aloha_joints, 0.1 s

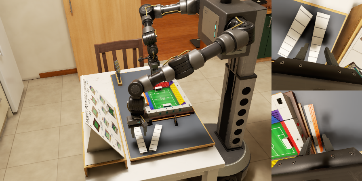R joints 83 23 -112 107 -68 -13 -7, 444 -168 101, 0 0 -100, 1 -100 0, 37. L joints 80 19 -118 31 -64 21 20, 655 372 84, 0 0 -100, 100 0 0, 54. Torso joints 796. Base. Camera 816 1438 1090, -12 -82 -56, -98 19 -6
[1.389, 0.329, -2.064, 0.548, -1.111, 0.364, 0.352, 0.49, 1.456, 0.398, -1.962, 1.874, -1.187, -0.226, -0.124, 0.34, 0.796, 0.000, 0.000, 0.000]

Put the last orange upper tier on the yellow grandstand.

[1.388, 0.329, -2.064, 0.548, -1.111, 0.364, 0.352, 0.49, 1.456, 0.398, -1.962, 1.874, -1.187, -0.226, -0.124, 0.34, 0.796, 0.000, 0.000, 0.000]
